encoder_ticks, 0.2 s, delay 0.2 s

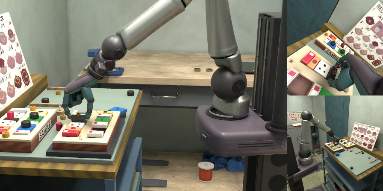R joints -19 15 -13 111 -22 20 36, 546 46 83, 0 0 -100, 98 -18 0, 25, tips 16 19 124, 15 73 125, 7 45 62, -10 43 56, -22 42 51. Torso joints 624. Base. Camera 509 1387 547, -12 -95 -29, -99 12 0
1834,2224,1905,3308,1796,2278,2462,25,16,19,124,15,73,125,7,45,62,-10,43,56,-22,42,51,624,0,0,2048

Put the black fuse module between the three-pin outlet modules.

1831,2229,1902,3311,1792,2270,2467,10,17,41,119,18,53,120,7,45,62,-11,43,56,-22,42,51,624,0,0,2048
